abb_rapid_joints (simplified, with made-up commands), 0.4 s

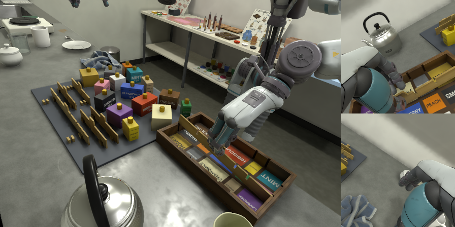R joints 19 68 12 109 66 -80 13, 591 -572 1163, 0 0 -100, 100 0 0, 119, tips 21 -14 152, 30 130 154, 6 130 155. L joints 93 67 -106 119 34 -49 78, 635 273 977, 9 -10 -99, -100 0 -9, 15, tips 22 -41 153, 34 -76 155, 9 -75 155. Torso joints 554. Base. Camera 1030 478 1339, -57 -59 -56, -76 64 10
T_ROB_R: MoveAbsJ [18.7,68.2,11.9,108.5,65.7,-79.5,13.1], v10, fine, tool0;
T_ROB_R: g_MoveTo 119.0;
T_ROB_R: Set_thumb [21.3,-13.6,151.9];
T_ROB_R: Set_index [29.9,129.6,153.6];
T_ROB_R: Set_middle [5.8,130.3,154.5];
T_ROB_L: MoveAbsJ [93.0,67.0,-105.7,119.3,34.3,-49.0,78.3], v10, fine, tool0;
T_ROB_L: g_MoveTo 14.6;
T_ROB_L: Set_thumb [21.5,-40.5,153.3];
T_ROB_L: Set_index [33.9,-75.6,154.7];
T_ROB_L: Set_middle [8.8,-75.3,154.6];
Set_torso [553.9];
Set_base [0.0,0.0,0.0];

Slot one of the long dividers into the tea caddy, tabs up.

T_ROB_R: Set_thumb [21.2,-13.5,151.9];
T_ROB_L: MoveAbsJ [93.0,66.9,-105.7,119.4,34.3,-49.1,78.4], v10, fine, tool0;
T_ROB_L: g_MoveTo 5.4;
T_ROB_L: Set_thumb [21.5,-45.6,153.3];
T_ROB_L: Set_index [33.8,-70.6,154.7];
T_ROB_L: Set_middle [8.8,-70.2,154.6];
Set_base [0.0,-0.1,0.0];
